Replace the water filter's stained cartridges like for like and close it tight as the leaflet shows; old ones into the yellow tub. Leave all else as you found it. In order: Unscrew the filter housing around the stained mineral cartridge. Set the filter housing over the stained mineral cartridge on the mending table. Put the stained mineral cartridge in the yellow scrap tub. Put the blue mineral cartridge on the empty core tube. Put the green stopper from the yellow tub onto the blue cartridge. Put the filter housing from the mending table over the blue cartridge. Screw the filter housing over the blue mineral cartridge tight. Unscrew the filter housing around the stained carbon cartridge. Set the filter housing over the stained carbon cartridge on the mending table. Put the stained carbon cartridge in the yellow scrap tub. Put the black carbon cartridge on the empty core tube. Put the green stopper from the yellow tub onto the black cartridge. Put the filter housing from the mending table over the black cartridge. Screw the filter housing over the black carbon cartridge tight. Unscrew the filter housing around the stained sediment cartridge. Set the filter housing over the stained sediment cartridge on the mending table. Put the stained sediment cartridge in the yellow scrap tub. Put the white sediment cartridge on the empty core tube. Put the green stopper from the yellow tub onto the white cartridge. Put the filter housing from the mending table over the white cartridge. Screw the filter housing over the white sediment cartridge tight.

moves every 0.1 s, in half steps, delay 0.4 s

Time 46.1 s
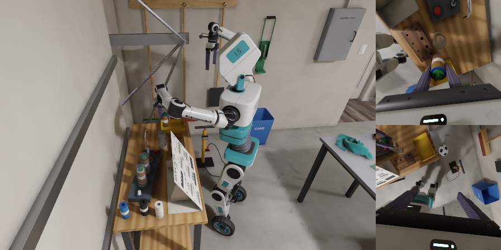C534 R542643646500600500545500589128e605610667 L461722595505598520403500524042e482651513

L542548603502508500500
L540548603502508502500
L539546598502508502500
L529538579502506502500
L519526553502504500500
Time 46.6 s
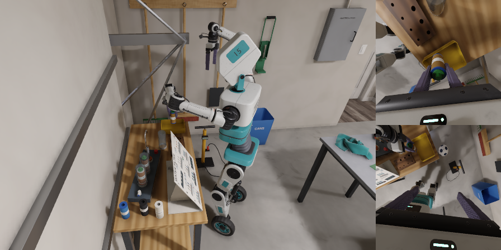C534 R542643645500600500545500589128e605610667 L474735624507598519405501531042e483658541

L509512525
hold
L498498500
hold
hold
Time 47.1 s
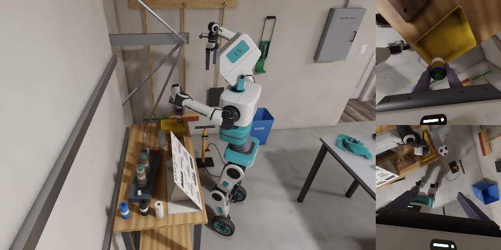C534 R542643646500600500545500589128e605610667 L483745644508598519407501537042e490666559

L498522500
L498546500
L500560500
L500560500
L500544500
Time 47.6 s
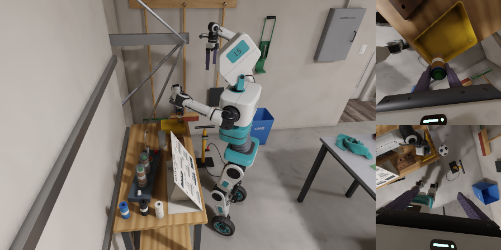C534 R542643646500600500545500589128e605610667 L483747645508598519407500537042e490667559

L500524500500500502516
L500510500
hold
hold
hold
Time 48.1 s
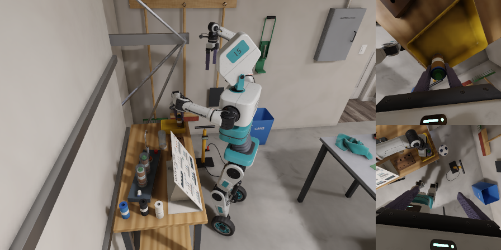C534 R542643646500600500545500589128e605610667 L483760645508598519407500537042e490674561

hold
L500472500
L498442500
L498416500
L499404494500502500514
L492410469500516498500
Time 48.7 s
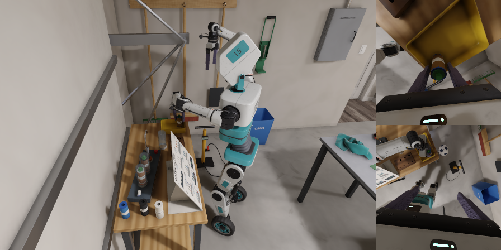C534 R542643646500600500545500589128e605610667 L483758645508598519407500537058e490673560

L484430437500530498500
L474456408502544498500
L471478391502554498500
L468488382501556496500
L468490380501558496500
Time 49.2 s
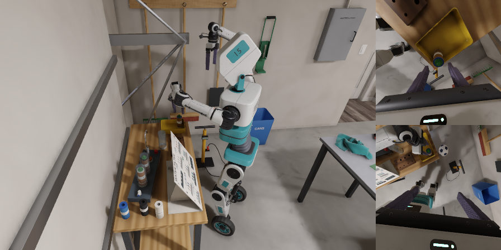C534 R542643646500600500545500589128e605610667 L481736638510598519412500547072e487661552

L468492378501558496500
L469492377501558496500
L467490376500558498500e498500427
L466490378498558498500
L466490378499558496500
